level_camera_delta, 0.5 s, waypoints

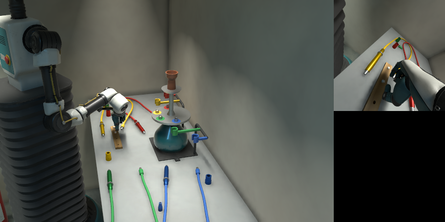R -264 878 1563, 0 100 0, -25 0 97, 13, tips 18 27 106, 17 67 107, 6 44 74, -10 40 66, -21 39 60. Base. Camera 922, 0 44 90, 100 -1 0

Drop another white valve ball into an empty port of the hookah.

R493537502500500500501t500500500i500500500m500500500r500500500l500500500 B500500500
